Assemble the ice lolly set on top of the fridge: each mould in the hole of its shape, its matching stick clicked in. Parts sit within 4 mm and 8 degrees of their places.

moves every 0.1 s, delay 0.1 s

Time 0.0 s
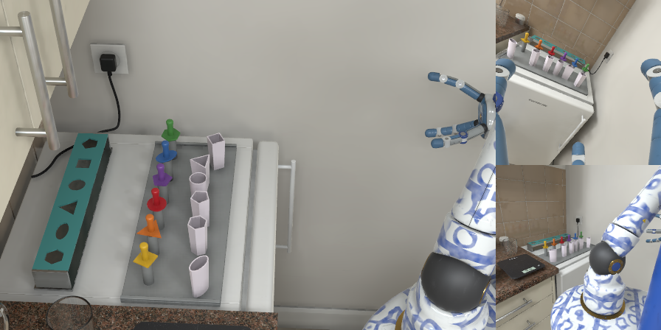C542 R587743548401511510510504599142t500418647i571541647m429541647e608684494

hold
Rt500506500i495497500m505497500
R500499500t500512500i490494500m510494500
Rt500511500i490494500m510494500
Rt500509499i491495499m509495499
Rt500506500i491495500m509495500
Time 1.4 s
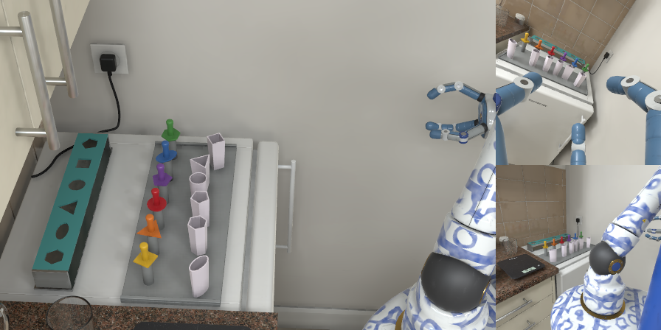C542 R587743548401511510510504599074t500448647i536521647m464521647e608684494

Rt500511500i495497500m505497500
Rt500512500i496498500m504498500
Rt500512500
Rt500508498i488493496m512493496
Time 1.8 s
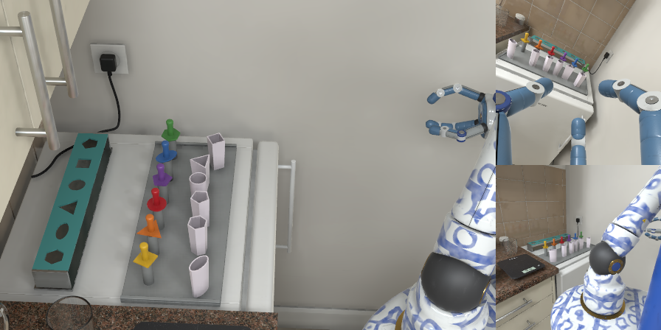C542 R587743548401511510510504599054t500462647i529517647m471517647e608684494

Rt500502500i499500500m501500500
Rt500501500i502501500m498501500
hold
hold
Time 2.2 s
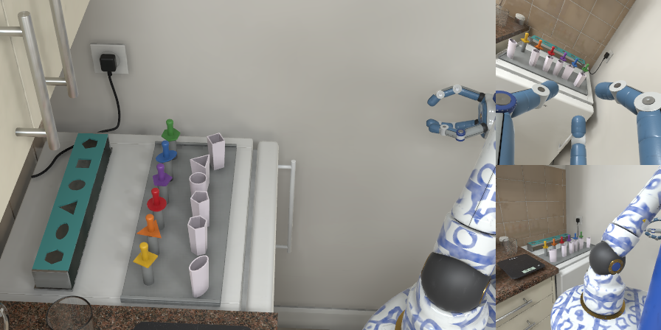C542 R587743548401511510510504599046t500467646i526515646m474515646e608684494

hold
R499499500
R494499500498499499500
R486498500494497498500
R476497500491496497500e492494495
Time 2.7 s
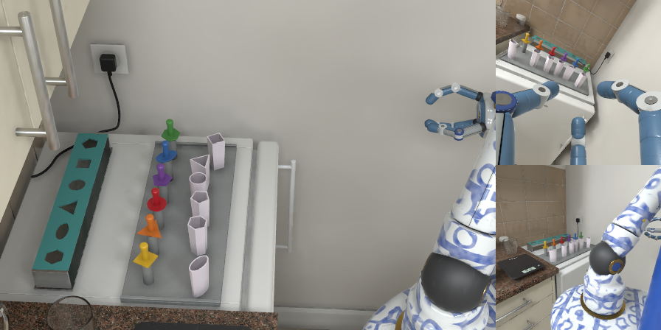C542 R585743548401512509509506599049t500467646i528516646m472516646e608684494

R466495499487495495500e489491491
R458494497484494493500e484489489
R449494494482493490500e480487487
R441495490480493487500e477486483
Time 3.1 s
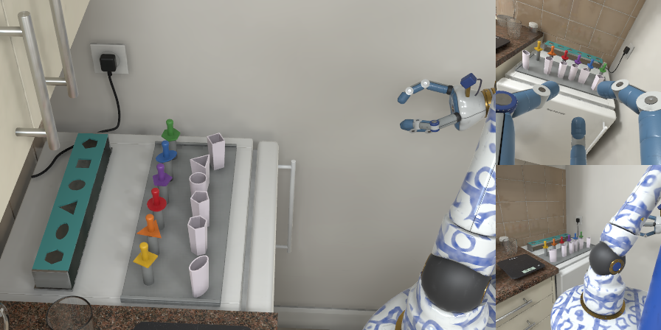C542 R570741547402521497503525597049t500467646i528516646m472516646e602680491

R435495484479493483500e475485479
R431496478479495479500e473485475
R429498471480497476500e471484471
R428501464481500474500e470486467
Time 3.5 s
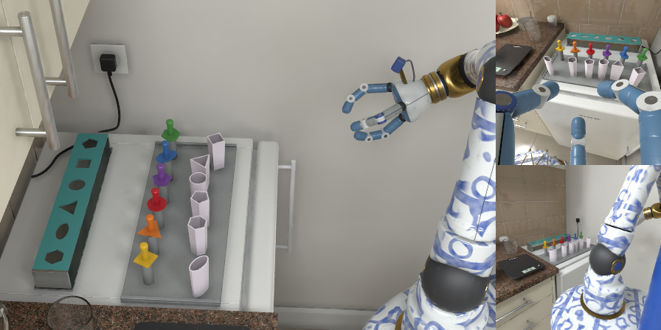C542 R546740540410539482504549587049t500467646i528516646m472516646e592674482

R429505458485504472500e471488462
R432508452489507471500e472490458
R437511448493510471500
R442514446497512472500
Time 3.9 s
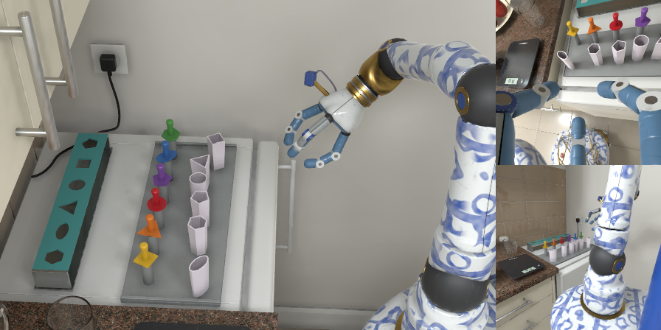C542 R514744520432569473534561572049t500467646i528516646m472516646e581669468

R448517444502514475500e478499450
R455519444506516479500
R461521444509517483500
R467521446511516488500
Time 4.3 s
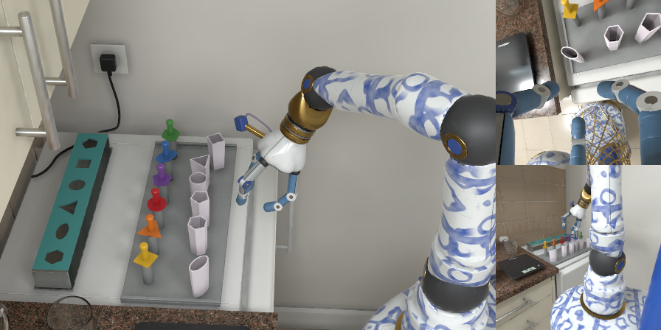C542 R494752497456589488566541563049t500467646i528516646m472516646e572668448

R473522449511515493500e491509452
R478522452511513496500e496510458
R482521457510511499500e498511463
R486519462509509501500e500512467
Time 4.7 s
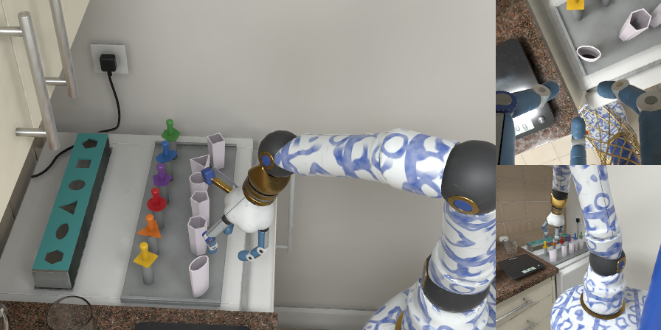C542 R483761477465593511581525552049t500467646i528516646m472516646e568672429

R490518467508507502500e502511472
R493515473506506503500e502509478
R495512479504504503500e502507484
R497508485503503502500e502505489
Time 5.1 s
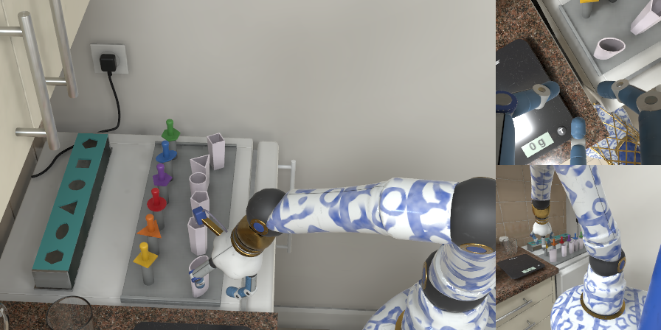C542 R479768465464590523586522547049t500467646i528516646m472516646e568677416

R498505491
hold
hold
hold
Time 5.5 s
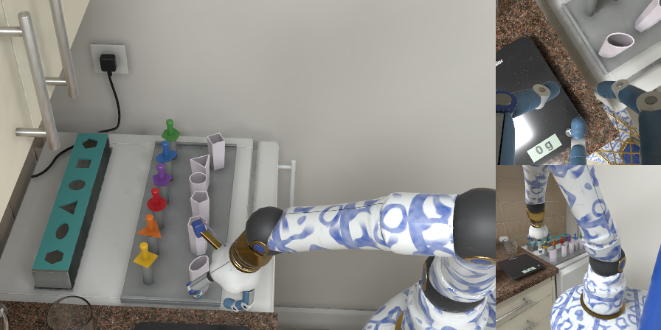C542 R478770461463589527586522545049t500467646i528516646m472516646e568678413

hold
B500498498
B500491494
B500482487
B501472479
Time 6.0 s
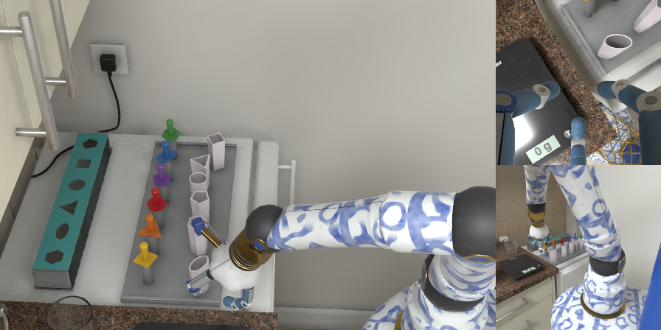C542 R478770462463589527587523545049t500467646i528516646m472516646e567678415

B501464472
B500456467
B500450462
B500444458
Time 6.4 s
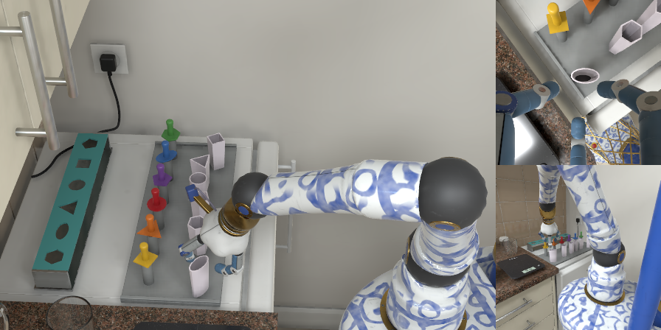C542 R474770485465589530590523538049t500467646i528516646m472516646e559678431

B500441455
B500439453
B500438453
B499440455
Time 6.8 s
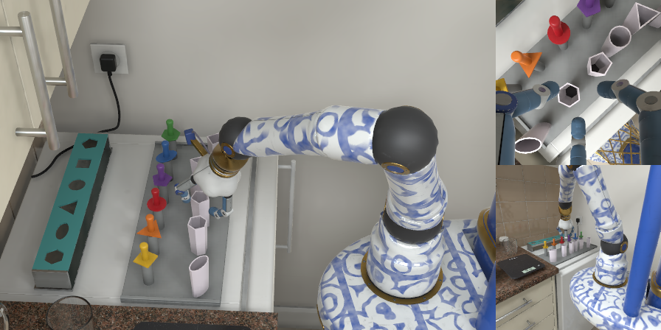C542 R470770518469589533593523527049t500467646i528516646m472516646e548678458

B499443458
B500448461
B501454466
B501462471
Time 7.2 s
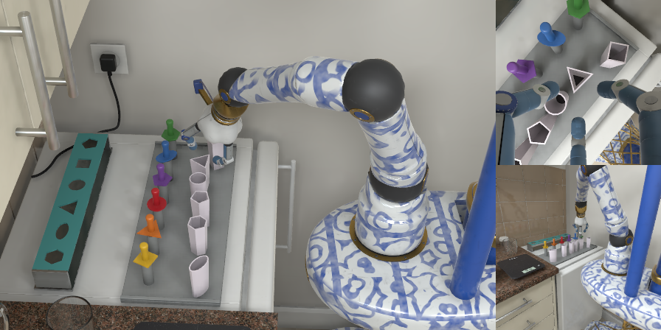C542 R472770557473589537596523515049t500467646i528516646m472516646e541678487

B500471478
B500480485
B500490492
hold
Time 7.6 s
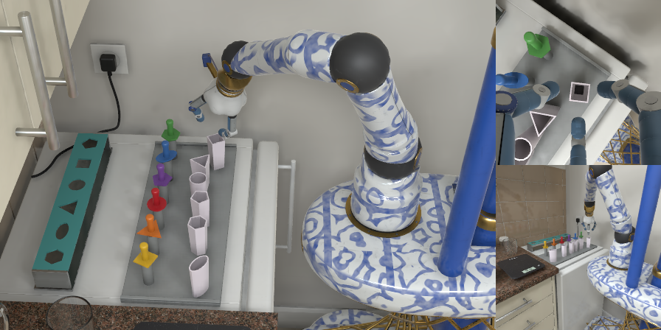C542 R475770582476589539597523507049t500467646i528516646m472516646e538678502

hold
hold
hold
hold
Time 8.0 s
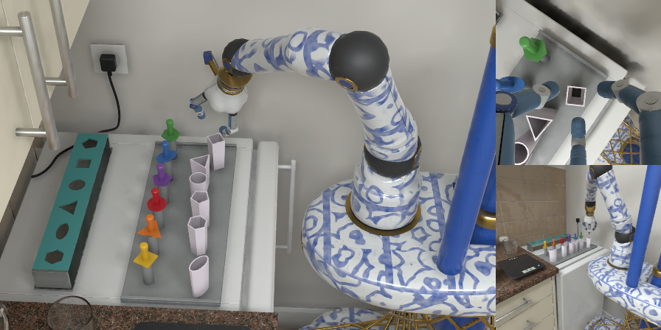C542 R475770582477589539597523507049t500467646i528516646m472516646e538678503

R499510500500500501500
R498522500
R498532500
R500536500
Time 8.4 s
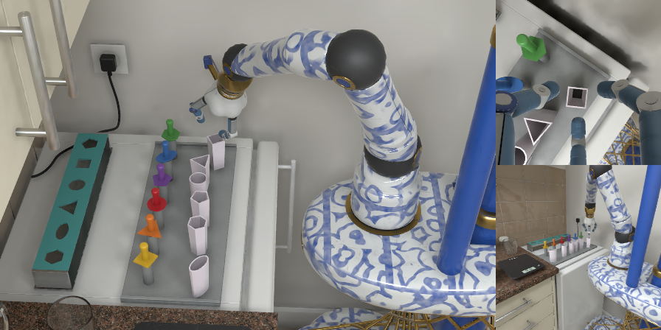C542 R474774583476589539597523507049t500467646i528516646m472516646e536678505

R501531500
R501522500
R500511500500500501500
R500504500
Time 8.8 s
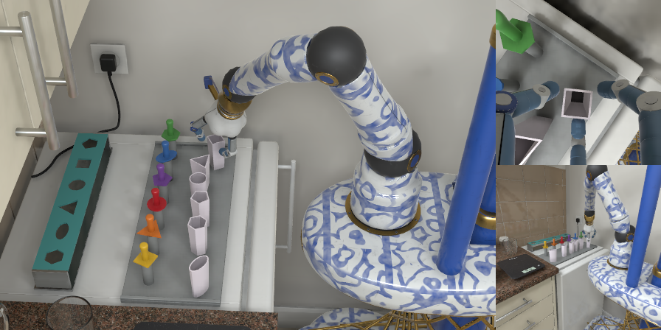C542 R474787583476589539597523507049t500467646i528516646m472516646e529680509

hold
hold
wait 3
R500499501
hold
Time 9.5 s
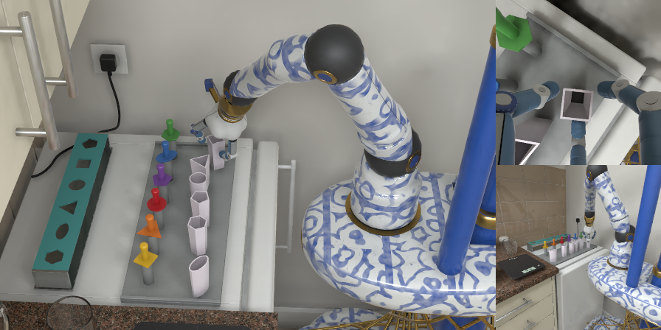C542 R474788582475589539597524507049t500467646i528516646m472516646e529680510

hold
hold
Rt500504500i496498500m504498500
hold
Rt500504500
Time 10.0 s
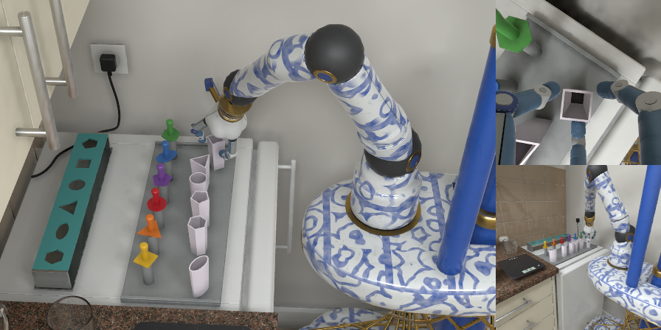C542 R474788583475589539597524507047t500468646i527516646m473516646e529680510

Rt500504500i496498500m503498500
Rt500504500m503498500
Rt500504500i497498500m503498500
Rt500501500i499499500m501500500
